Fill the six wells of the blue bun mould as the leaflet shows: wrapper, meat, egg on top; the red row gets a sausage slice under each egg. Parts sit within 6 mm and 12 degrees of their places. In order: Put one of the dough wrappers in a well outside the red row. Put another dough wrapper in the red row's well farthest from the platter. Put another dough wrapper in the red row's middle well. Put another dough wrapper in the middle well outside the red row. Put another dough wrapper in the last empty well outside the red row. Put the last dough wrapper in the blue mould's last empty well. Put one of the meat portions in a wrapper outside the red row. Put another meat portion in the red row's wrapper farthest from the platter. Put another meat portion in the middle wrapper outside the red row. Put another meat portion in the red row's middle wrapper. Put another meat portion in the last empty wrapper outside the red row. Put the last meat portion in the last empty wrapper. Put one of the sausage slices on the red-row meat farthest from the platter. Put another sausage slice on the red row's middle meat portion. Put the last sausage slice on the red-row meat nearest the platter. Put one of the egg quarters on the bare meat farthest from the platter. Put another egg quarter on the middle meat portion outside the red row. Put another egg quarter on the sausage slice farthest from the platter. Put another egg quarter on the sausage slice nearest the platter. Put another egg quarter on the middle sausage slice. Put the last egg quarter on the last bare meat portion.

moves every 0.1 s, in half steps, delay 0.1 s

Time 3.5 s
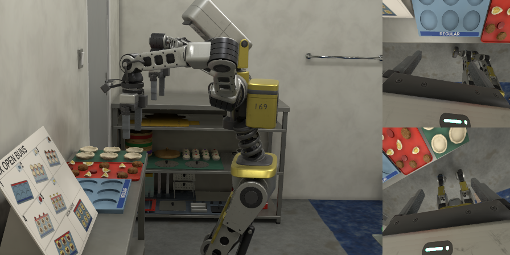C512 R468580734500600500519500598110e487535803 L455592629500600500519500598110e522527603

hold
B501500495
B502500482
B504500465
L497500503 B506500450
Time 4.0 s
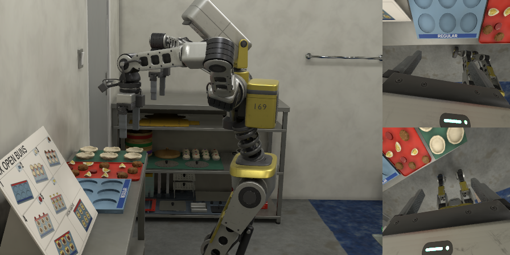C512 R468580737500600500522500597110e489535805 L451592632500600500522500597110e519527603

R499500504 B507500440
B507499435
B507499436
B507500441
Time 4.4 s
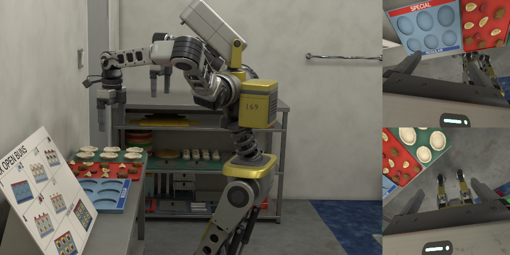C512 R470580754500600500540500592110e502535815 L434592653500600500540500592110e496527612

B506500452
B504500467
R502500498 B502500484
R500500496 L502500496
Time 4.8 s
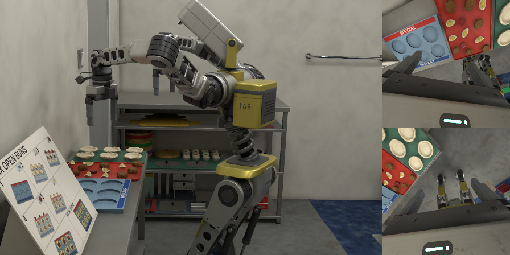C512 R473580765500600500552500586110e515536822 L424592670500600500551500586110e478527622

L502500496
hold
hold
hold
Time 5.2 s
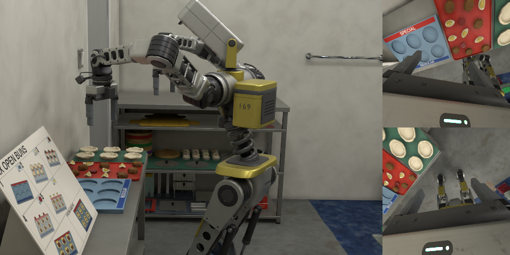C512 R473580764500600500552500586110e515535822 L424592669500600500551500586110e478527622

hold
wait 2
L500502498502498500500
L502506496504494500500e503512492
L503512492504488498500e503518486
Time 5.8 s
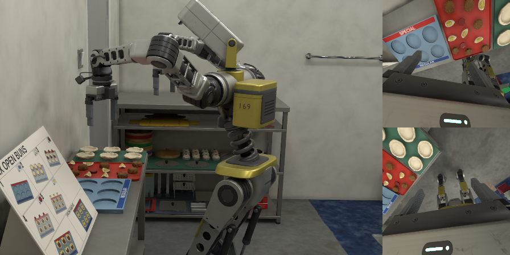C512 R473580765500600500552500586110e515535822 L424592669500600501550499586110e478527622

L503516492506486498500e503524484
L504520494508484495500e503532480
L506524494508480495500e503538480
L508530497510478495500e502544478
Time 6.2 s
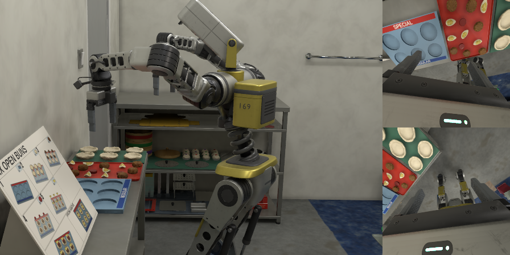C512 R473580765500600500552500586110e515535822 L425596668502600506540494591110e479533618

L508534503512478493500e498550478
L507536512511478491500e491556483
L507540520511480489500e487560487
L510540529509480489500e483560491
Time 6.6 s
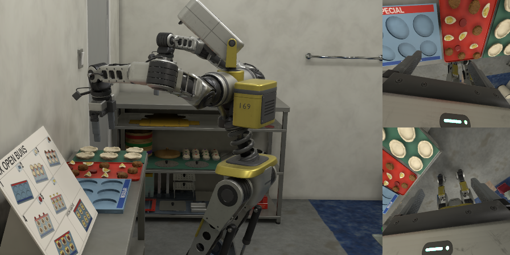C512 R473580764500600500552500586110e515535822 L427604669506599515523484596110e478544614

L511538537507482489500e476560498
L509536545507486489500e470556504
L508534554505488490500e463554511
L508530560503490490500e455548519
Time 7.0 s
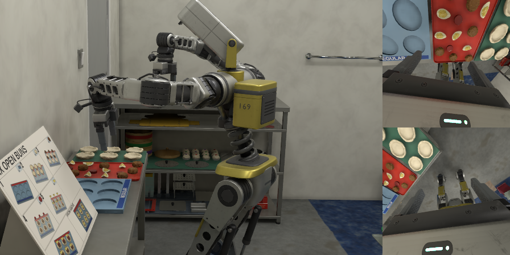C512 R473580764500600500552500586110e515536822 L429612678512597522509477597110e473557613

L507524562499492492500
L509518562496494494500
Re500500500 L508512560494496496500e452522534
L506508556492496501500e452510536
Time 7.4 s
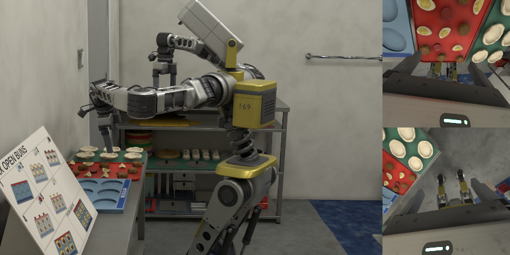C512 R473580764500600500552500586110e515536822 L431617691516596522502478597110e463566619

L502504556490496503500e451500540
L502502548488498505500e455494539
Re500500498 L501498538488498507500e463486537
L500494532489496509500e468482534
